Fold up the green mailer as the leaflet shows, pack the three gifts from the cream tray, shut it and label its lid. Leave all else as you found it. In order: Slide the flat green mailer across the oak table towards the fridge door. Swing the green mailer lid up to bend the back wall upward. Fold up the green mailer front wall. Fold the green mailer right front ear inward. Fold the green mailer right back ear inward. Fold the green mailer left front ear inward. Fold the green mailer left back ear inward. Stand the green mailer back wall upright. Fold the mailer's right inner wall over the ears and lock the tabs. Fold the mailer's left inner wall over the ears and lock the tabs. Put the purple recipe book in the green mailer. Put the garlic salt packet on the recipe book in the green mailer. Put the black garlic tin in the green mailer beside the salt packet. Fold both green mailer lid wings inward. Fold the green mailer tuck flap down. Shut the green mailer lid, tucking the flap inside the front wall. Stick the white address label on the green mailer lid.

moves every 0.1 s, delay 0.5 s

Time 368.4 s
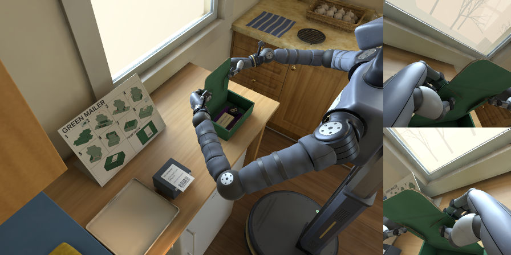C549 R539719520443530424421503561008t515534623i523557624m504557624r488559620l472558610e666709539 L514719488559531575579497439003t515463622i521446624m505445624r488439621l473416609e528699360

R505500506t501471498i498524500m500528501r500524501l500520495 Lt503473487i501517492m501510495l500502500
R505500506t500487500m500522500r500516499l502513495 L501500500t503476490i502516493m501510496l500502500
R505500506t499501502r500512499l501510495 L501501500i503517493l500502500
R507500511 Li503516493r500501500l500502500
R510499518e508496502 L500501499m500509495l500502500
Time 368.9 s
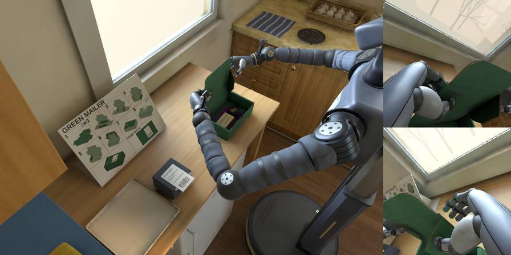C549 R541718523442530424421503561068t515501624i523588625m504581626r488585622l471587610e668709539 L514719488559531575579497439002t513463623i518446625m504445625r488441620l473419609e528699360

R513494522503500496500e509486508 L503501497502500503500
R513487523507499490500 L508501494505500507500
R508478512511497484500 L513502491509501511500r500501500l500502500
R502471500513496478500 L516503489511501514500
R497469492515496475500 L518505487513500516500t504473488i503518492l500502500
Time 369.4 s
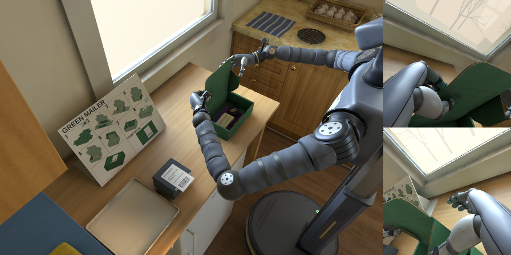C549 R545719529443530424421503561096t515491624i521603625m504603626r488603622l473599605e671708539 L514719488559531575579497439002t512464623i517447624m504446625r488442620l472422609e528700360

R495471488516496475500 L518507486513500517500t505470485i503520490m501510495r500502500l500502500
R489478478514495476500 L517510487513500516500t505467482i502522488m501511494l500503500
R482487467512494476500 L515511488512500516500t504465481i500523488r500502499
R474497456509493477500 L510509492508500510500r500502499l500503500
R469505449506493479500 Lt502467481m501512493l500503500
